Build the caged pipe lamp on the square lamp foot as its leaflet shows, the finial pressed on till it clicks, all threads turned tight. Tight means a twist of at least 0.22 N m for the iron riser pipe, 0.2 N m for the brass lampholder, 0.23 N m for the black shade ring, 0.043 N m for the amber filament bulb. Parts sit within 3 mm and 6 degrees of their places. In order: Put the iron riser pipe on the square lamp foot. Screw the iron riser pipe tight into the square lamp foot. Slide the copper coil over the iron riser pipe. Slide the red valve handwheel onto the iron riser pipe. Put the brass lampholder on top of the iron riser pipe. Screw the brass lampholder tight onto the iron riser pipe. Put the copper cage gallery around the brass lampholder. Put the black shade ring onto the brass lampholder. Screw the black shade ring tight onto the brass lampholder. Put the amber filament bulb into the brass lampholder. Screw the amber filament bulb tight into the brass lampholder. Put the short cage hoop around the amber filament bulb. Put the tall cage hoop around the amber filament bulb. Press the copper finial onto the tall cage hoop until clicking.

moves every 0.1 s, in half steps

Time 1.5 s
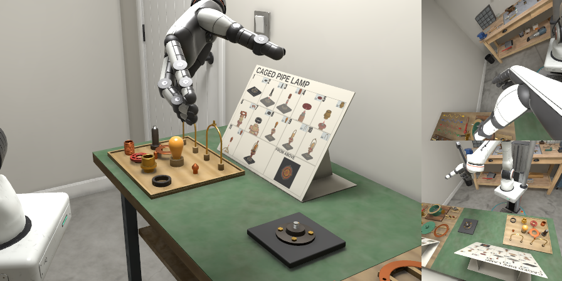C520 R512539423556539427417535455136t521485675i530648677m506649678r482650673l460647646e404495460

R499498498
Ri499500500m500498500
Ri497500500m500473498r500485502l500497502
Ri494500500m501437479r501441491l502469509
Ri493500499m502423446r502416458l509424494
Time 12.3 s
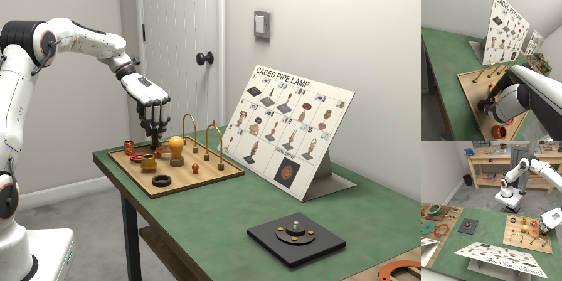C520 R458623600499600500590501456005t521546676i522583678m509561601r486557590l470556581e401539511

Rt502515496m500500495r500500496l501501496
Rr500501496
Rm500500496r500501496l500501497
Rm500500496r500501496l500501497
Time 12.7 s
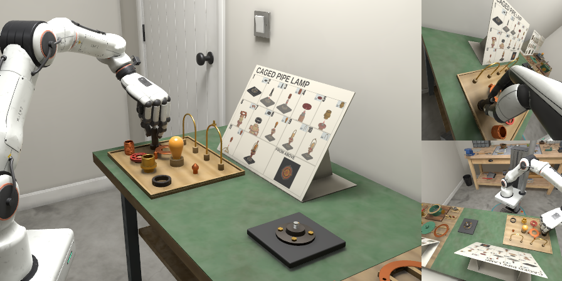C520 R458623600499600500590501456005t521546676i522583678m509562596r486558584l470557576e401539511

R499496498
R499484498m500500496r499501497l500501497
R499468498
R504450495m500501496r499502498l500501498
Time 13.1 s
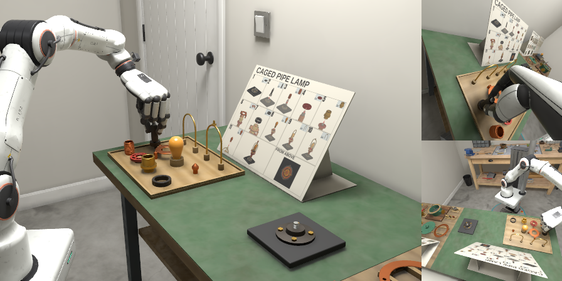C520 R458619600499600500590501456005t521546677i522583678m509562592r486558581l469559573e401539510

R511438488502498499500
R529434465502498499500
R548434443502496499500m500501499r500502499
R561444429502494499500
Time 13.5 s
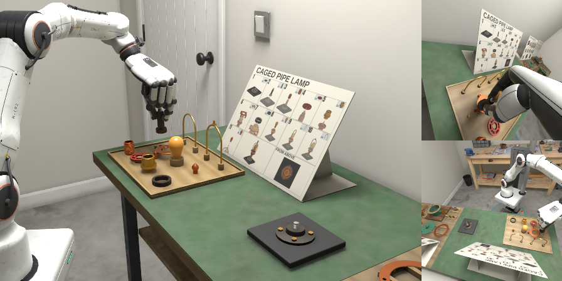C520 R466605591500600501591500458006t521546677i522583678m509564589r486560580l469559573e401533502

R566452423503494498500
R568460419503496498500
R569464416503494498500
R566470416502494499500
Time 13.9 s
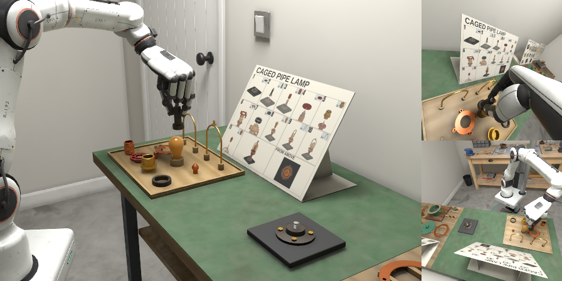C520 R481598574501600504593501463006t521546677i522583678m509564589r486561580l469559572e402526487

R568472412501494497500
R565478411501494497500
R564482413502496499500
R566484409501494497500
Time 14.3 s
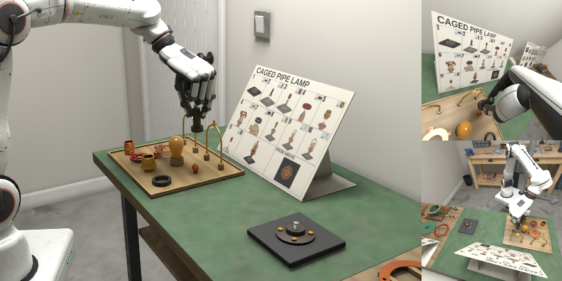C520 R494594557500600505594501466006t521546677i522583678m509564589r486561580l469559572e401521475

R563486408501494497500
R562488406499494498500
R560492408499494498500
R559496406499496498500
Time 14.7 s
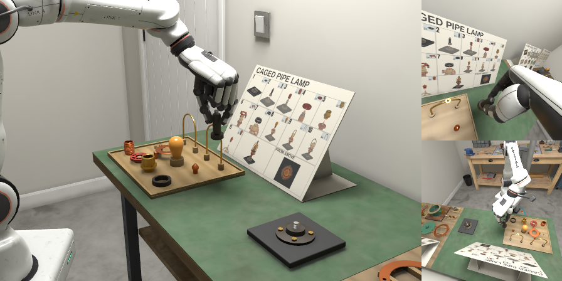C520 R509592534500600505596502472006t521546677i522583678m509564589r486561580l469559572e399520466

R559496406499496498500
R558498404498494497500
R558498404498494497500
R555500404499494498500
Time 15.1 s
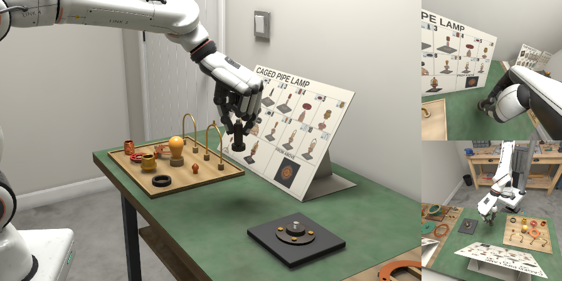C520 R522592514500600505597501477006t521546677i522583678m509564589r486561580l469559572e399519462

R554502405499494498500
R555504404496494498500
R554506405496494498500
R554508405
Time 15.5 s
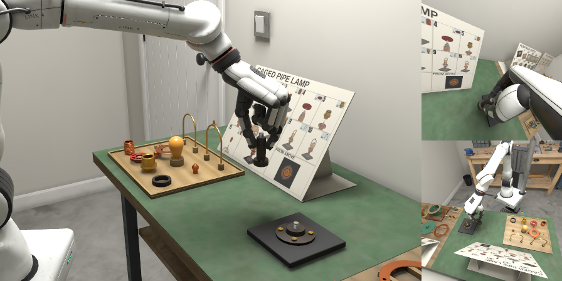C520 R534594493499600503598501482006t521546677i522583678m509564589r486561580l469559572e402519460

R554510402499496498500
R554514405496494498500
R552520406496494498500
R546530415496494498500
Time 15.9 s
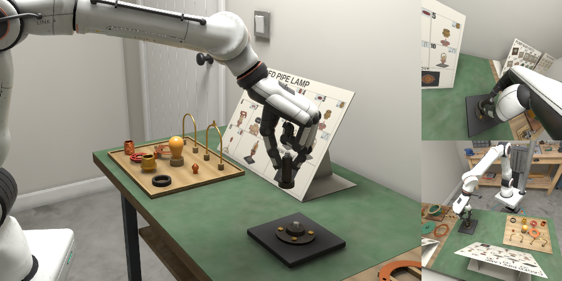C520 R545598472499600501599501486006t521546677i522583678m509564589r486561580l469559572e409521458

R538538428
R521542459499498498500
R505536487
R497520499
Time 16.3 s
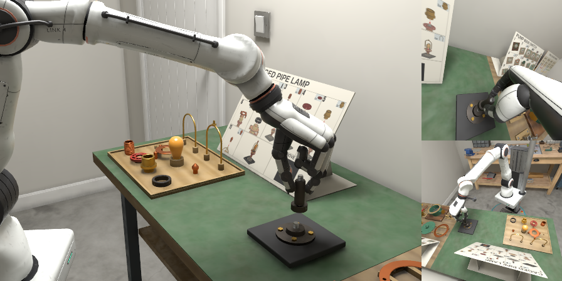C520 R549607464499600501599501488006t521546677i522583678m509564589r486561580l469559572e414522457

R498508501
R498500501
R498500501t502516495
hold
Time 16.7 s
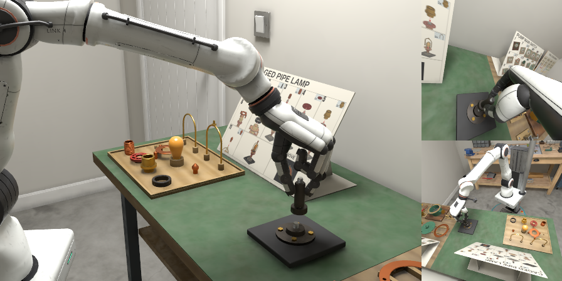C520 R549608464500600500599501488006t521546676i522583678m509564589r486561580l469559572e414522457

hold
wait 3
R494496499
hold
hold
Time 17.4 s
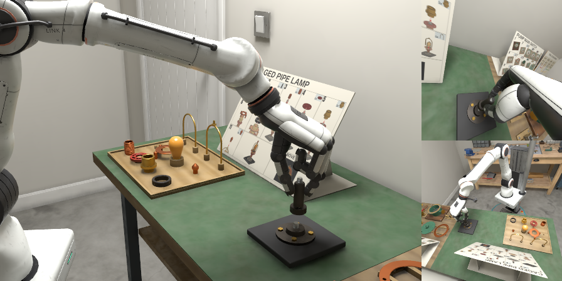C520 R549608464499600500599501488006t521546676i522583678m509564589r486561580l469559572e414522457

hold
hold
R496500498
R495504496
R495506493
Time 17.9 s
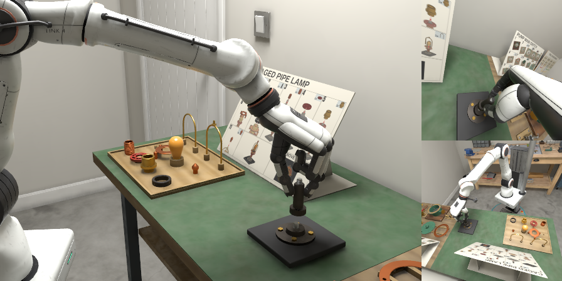C520 R549609464499600500599501488006t521546676i522583678m509564589r486561580l469559572e414522457

R495506493
R495506493
R494506495
R493506493
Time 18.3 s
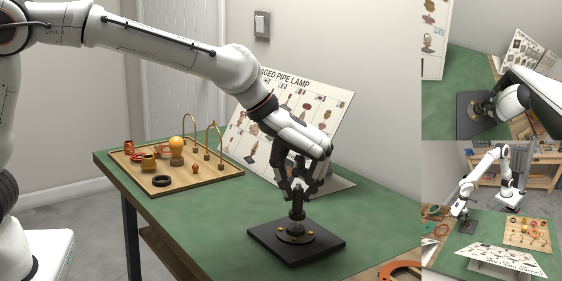C520 R548611463499600500599501488006t521546676i522583678m509564589r486561580l469559572e414522456

R494506495
R498506497
R500506500
R498506501
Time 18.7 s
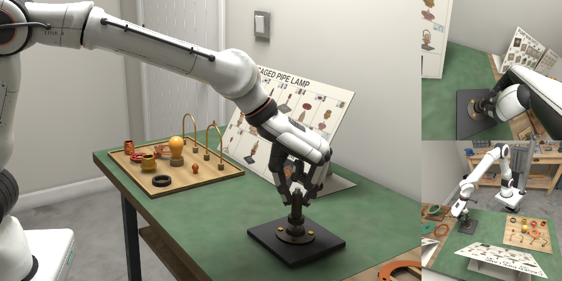C520 R548613462499600500599501488006t521546676i522583678m509564589r486561580l469559572e414522456

R497504499
R497502499
R497502499
R497504499
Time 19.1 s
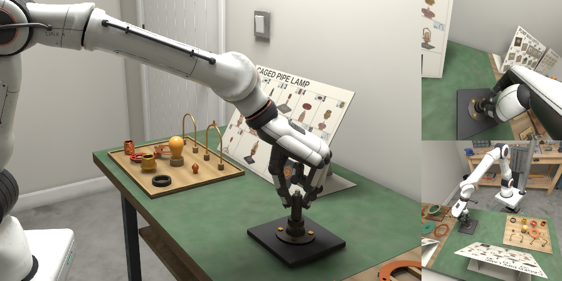C520 R548614462499600500599501488006t521546676i522583678m509564589r486561580l469559572e414522456

R497504499
R499502498
R497496499
R497496499
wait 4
Rt501513497i502487497
Rt501504499i501496499m500500502r500499502l500500501
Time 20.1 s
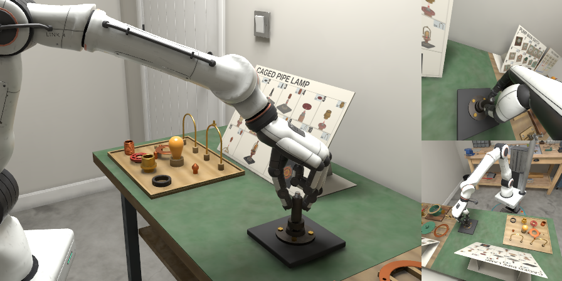C520 R548615462500600500599500488006t521546676i522584679m509564589r486561580l469559572e415522456

Rt500495500i500504500m500500503r500499503l500499503
Rt498496500i502504500m500500504r500499503
Rt492498500i507502500m500499504r500500503l501499503
Rt486503500i512497500m500499503r500500503
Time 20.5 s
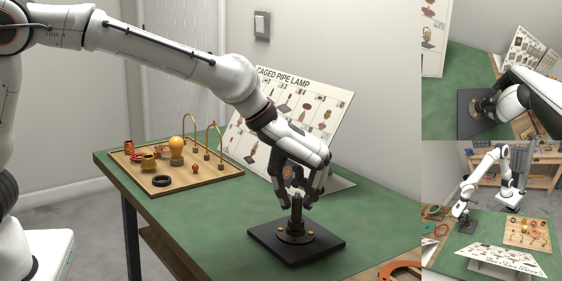C520 R548615462500600500599500488011t516543676i527587679m509563594r486560584l469558576e414522456

Rt485508500i514493500m500500503l501500502
Rt491509499i509492499r500500502
Rt500510499i502491498m500500502l501500502
Rt507511499i495489497r500499501
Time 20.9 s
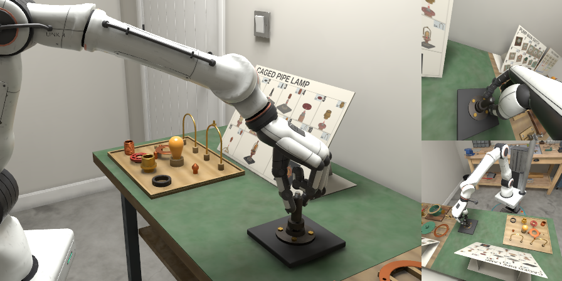C520 R548615462499600500599501488000t506553676i538578678m509563597r486560586l470558578e415522456

Rt510511499i494488497m500500501r500499501
Rt510506500i495491498m500500501
Rt510506499i495492497r500500501
Rt511506498i495492496l500500501
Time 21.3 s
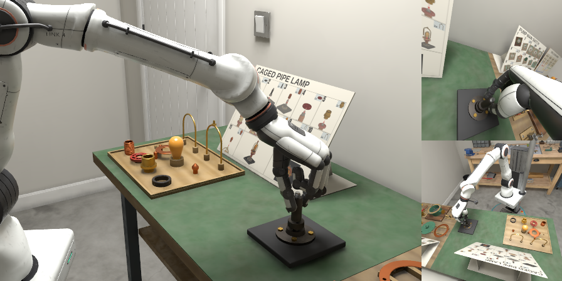C520 R548615463500600500599500488000t508553676i535579679m509563598r486559587l470558579e415522456

Rt512506498i494492496m500500501
Rt512506498i494491496
Rt512508497i493490496
Rt512509497i494489496
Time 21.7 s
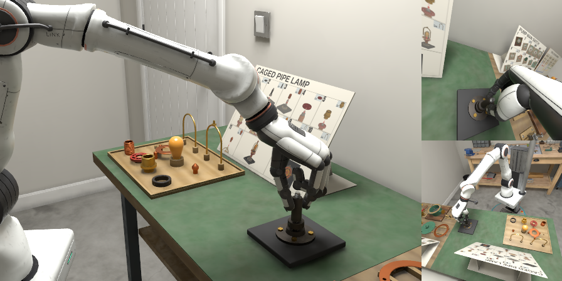C520 R548615462500600500599500488004t515548676i527583679m509563598r486559588l469558580e415522456

Rt511511497
Ri498488496
Rt503499499i498501499
Rt501496499i499504499r500500501
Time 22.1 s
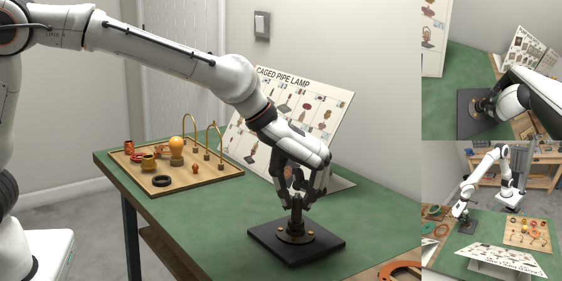C520 R548615462500600500599500488007t520545676i522585679m509563599r486559588l469558580e414522456

Rt500496500i501504500
Rt495498500i505502500
Rt489502500i511498500
Rt485506500i514494500
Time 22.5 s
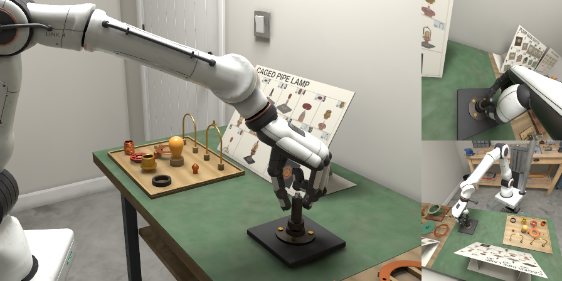C520 R548615462499600500599501488011t515543676i528587678m509563599r486559589l469558580e415522456

Rt488508500i512493500
Rt496509500i504492500
Rt504511499i497490498
Rt510512498i494488496
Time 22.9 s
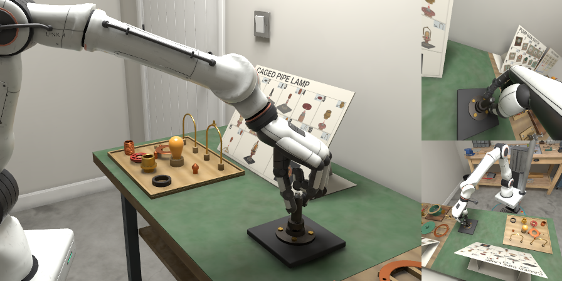C520 R548615463499600500599501488000t506554676i537578679m509563599r486559589l469558580e415522456

Rt511507499i495490497
Ri495491497
Rt510504499i495492497
Rt510505498i494491496
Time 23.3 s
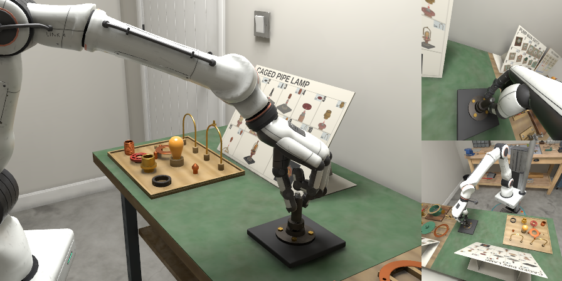C520 R548615462500600500599500488000t510552676i534580679m509563599r486559589l469558580e415522456

Rt511506498i494491496
Rt512507498i494491496
Rt512509497i494490496
Rt512511497i495489496
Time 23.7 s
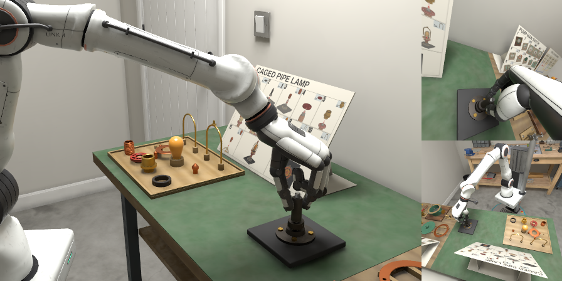C520 R548615462500600500599500488004t516548677i526583679m509563599r486559589l469558580e414522456

Rt510512496
Rt504499499i497500499
Rt502496499i498503499
Rt501495500i499504500
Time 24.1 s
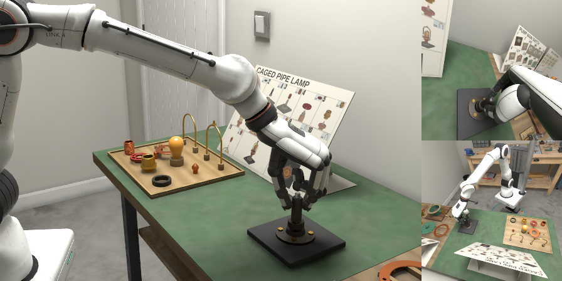C520 R548615462500600500599500488008t520545676i522585679m509563599r486559589l469558580e414522456

Rt498497500i503503500
Rt491500500i509500500
Rt486505500i513496500
Rt486508500i513493500
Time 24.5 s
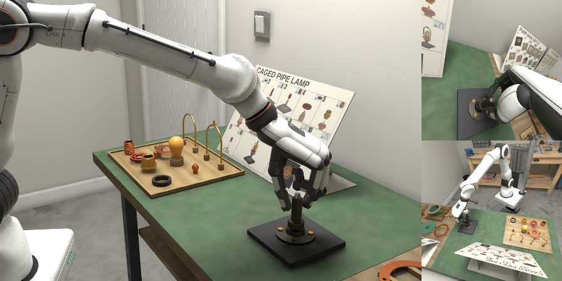C520 R548615462499600500599501488010t512544676i531586679m509563599r486559589l469558580e415522456

Rt492509500i507492500
Rt501510499i500490498
Rt508512499i495488497
Rt510511498i494488496
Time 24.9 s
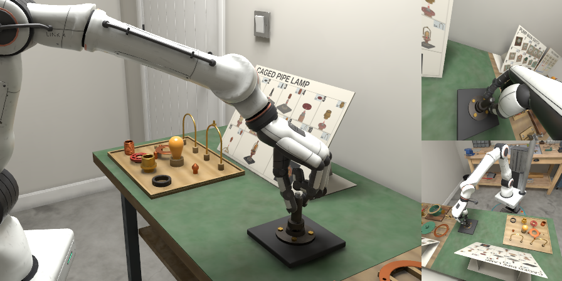C520 R548615462500600500599501488000t507554676i537578679m509563599r486559589l469558580e415522456

Rt510506499i495491497
Rt511505499i495491497
Ri495492497
Rt512506498i494491496
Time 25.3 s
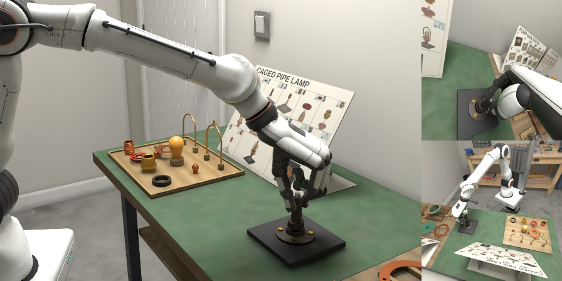C520 R548615462500600500599500488000t509552676i534580679m509563599r486559589l469558580e415522456

Rt513507498i494491496
Rt513508497i494490495
Rt512510497i494489496
Rt511511497
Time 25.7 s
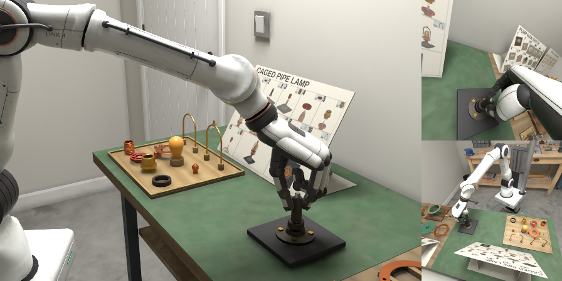C520 R548615462500600500599500488004t516548676i526583679m509563599r486559589l469558580e415522456

R497498499t509512496i498488496
Rt503498499i498501499
Rt501495499i499504499
Rt499495500i501504500
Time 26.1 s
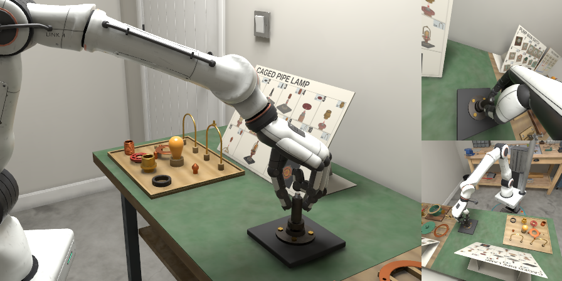C520 R548615462500600500599501488009t521544676i522586678m509563599r486559589l469558580e415522456

Rt494498500i506502500
Rt488503500i512498500
Rt485507500i514494500
Rt489509500i510492500
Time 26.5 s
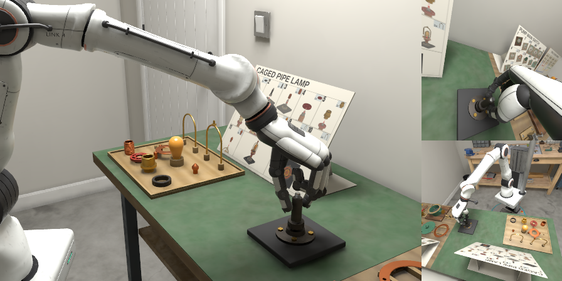C520 R548615462499600500599501488005t506547676i536584679m509563599r486559589l469558580e415522456

Rt498509500i503491499
Rt506511499i496489498
Rt510512499i494488497
Rt510506499i494491497
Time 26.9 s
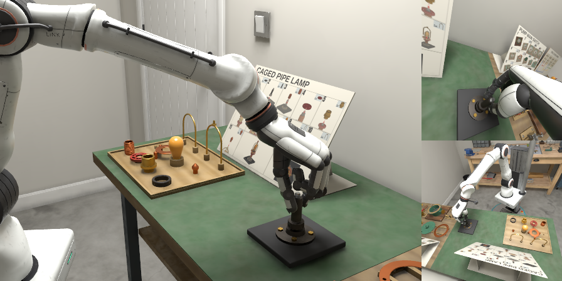C520 R548615462500600500599500488000t507554676i536578679m509563599r486559589l469558580e415522456

Rt510506499
Rt511505499
Rt511506498i495491496
Rt512507498i494491496
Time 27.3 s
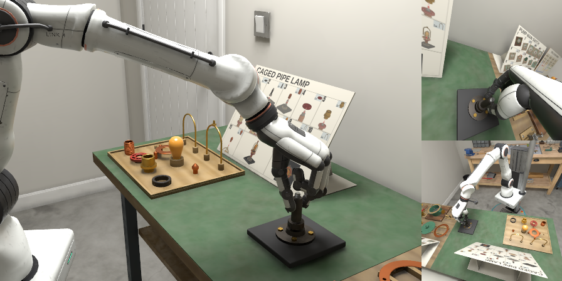C520 R548615462500600500599500488000t511551676i533581679m509563599r486559589l469558580e415522456

Rt512508497i493490495
Rt512509497i494489496
Rt511511497i495488496
Rt510512496
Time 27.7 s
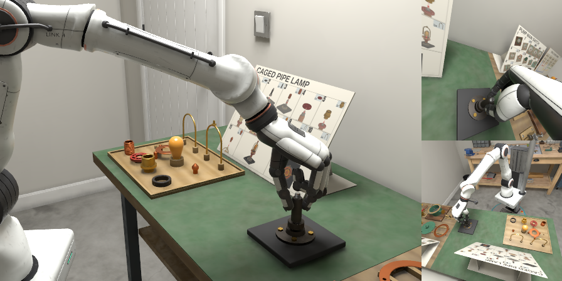C520 R548615462500600500599500488005t518547677i524584679m509563599r486559589l469558580e414522456

Rt504499499i498500499
Rt502496499i499503499
R498498501t501495500i500504500
Rt497497500i504503500
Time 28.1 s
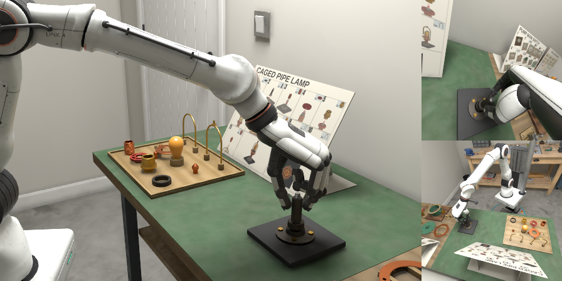C520 R548615462500600500599501488011t521543676i523587678m509563599r486559589l469558580e415522456

Rt490501500i510499500
Rt485506500i514495500
Rt486508500i512492500
Rt494508500i506492499
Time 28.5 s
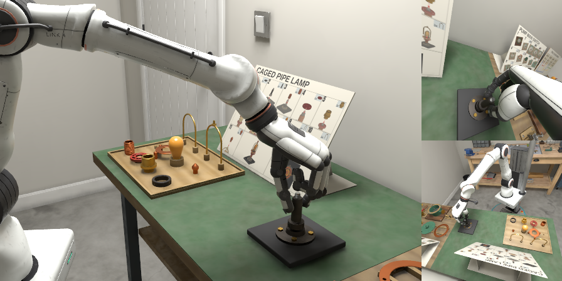C520 R548615462499600500599501488002t505548676i538581679m509563599r486559589l469558580e415522456

Rt503510499i498490498
Rt509512499i494488497
Rt511508500i494490498
Ri495491497
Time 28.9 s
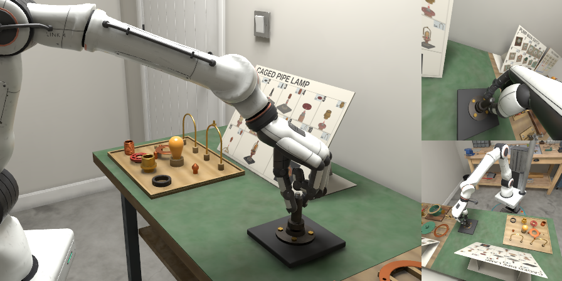C520 R548615463500600500599500488000t507554676i536578679m509563599r486559589l469558580e415522456

Rt510506499i495492497
Rt511506498i495492496
Rt512507497i494491496
Rt513508497i494491496
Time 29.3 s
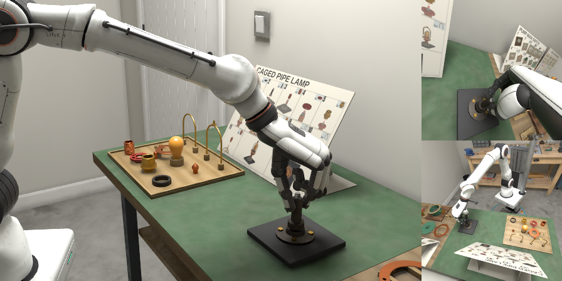C520 R548615462500600500599500488000t511550676i532581679m509563599r486559589l469558580e415522456

Rt512509497i494490496
Rt512511497i495489496
Rt510512496i496488496
Rt504499499i496500499
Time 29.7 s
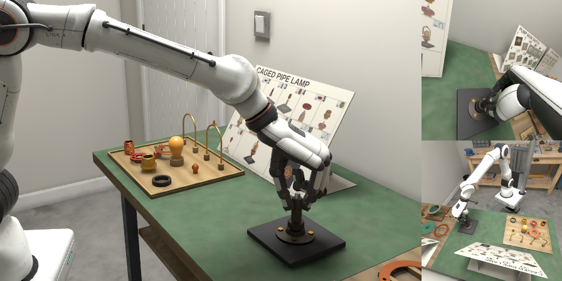C520 R548615462500600500599500488005t519547677i523583679m509563599r486559589l469558580e415522456

Rt503497499i498503499
Rt502496500i500505500
Rt499497500i502503500
Rt492499500i507501500
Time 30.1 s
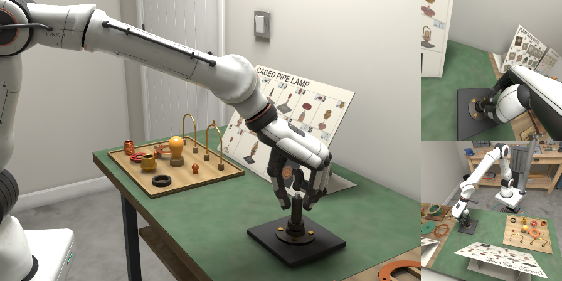C520 R548615462499600500599501488011t521543676i523588679m509563599r486559589l469558580e415522456

Rt486504500i512496500
Rt485508500i514493500
Rt491509500i509492500
Rt500509500i502491499
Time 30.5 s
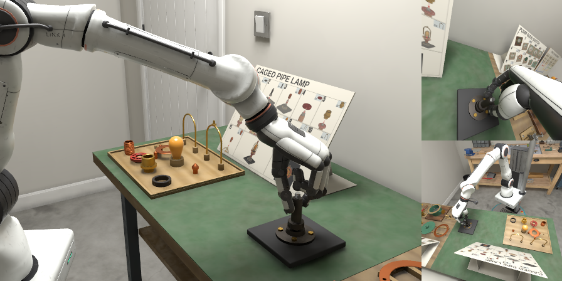C520 R548615462499600500599501488000t504550676i539580679m509563599r486559589l469558580e415522456

Rt507511499i495489497
Rt510511498i494488496
Rt510506499i495491497
Rt510505499i495491497
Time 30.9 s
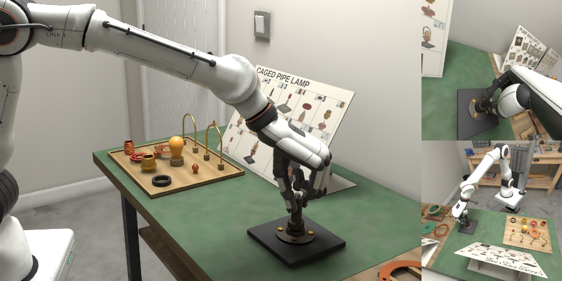C520 R548615462500600500599500488000t508554676i536579679m509563599r486559589l469558580e415522456

Rt511505499i495492497
Rt511506498i494491496
Rt512508498i494491496
Rt513509497i494490496
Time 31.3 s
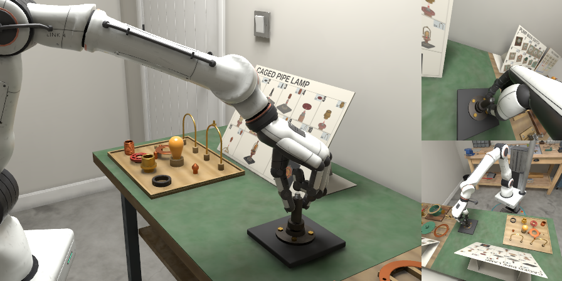C520 R548615462500600500599500488001t512550676i531582679m509563599r486559589l469558580e415522456

Rt512510497i494489496
Rt511511496
Rt510512496i498488496
Rt503499499i498501499
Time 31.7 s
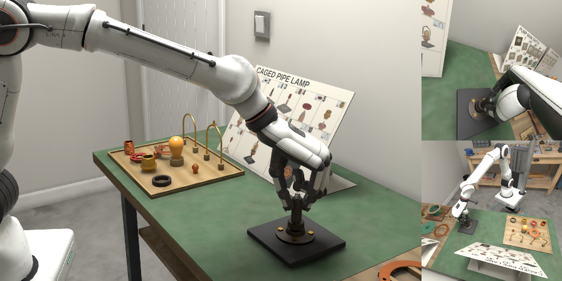C520 R548615462500600500599500488005t520546677i523583679m509563599r486559589l469558580e415522456

Rt502496499i499505499
Rt500496500
R498498501t496497500i505502500
Rt489502500i511498500
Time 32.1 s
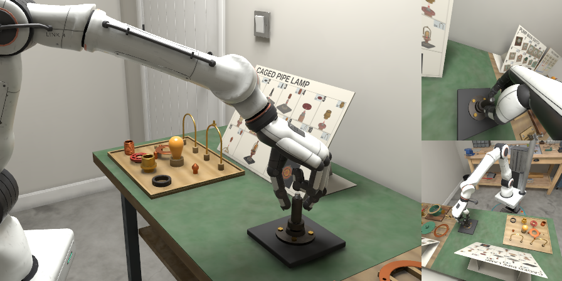C520 R548615463500600500599501488012t518542676i526588678m509563599r486559589l469558580e415522456

Rt485506500i514494500
Rt487508500i511492500
Rt496509500i504492500
Rt504511499i497490498
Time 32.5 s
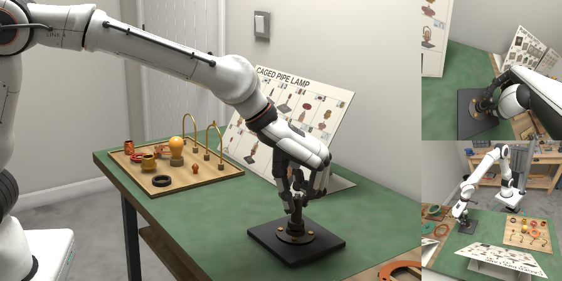C520 R548615463499600500599501488000t505552676i538579678m509563599r486559589l469558580e415522456

Rt510512499i494488497
Rt511507499i495491497
Ri495491497
Rt511506499i495492497
